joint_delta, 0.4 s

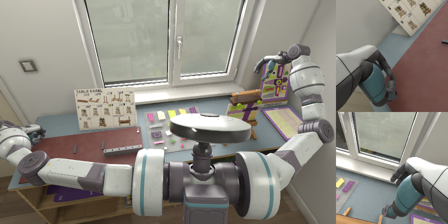R joints 112 55 -44 72 86 -86 10, 849 -461 436, -5 33 -94, 99 15 0, 76, tips 21 10 153, 30 106 155, 6 106 154. L joints 64 80 -34 37 121 -67 -71, 543 978 68, 1 0 -100, -97 24 -1, 4, tips 24 -39 134, 27 -73 136, 9 -54 85. Torso joints 379. Base. Camera -305 129 1112, 75 0 -67, 2 -100 2

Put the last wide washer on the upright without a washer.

R499501501500501500499499t500500500i500500500m500500500 L496502500504504503501496t500497499i500503499m500500500 B480451501
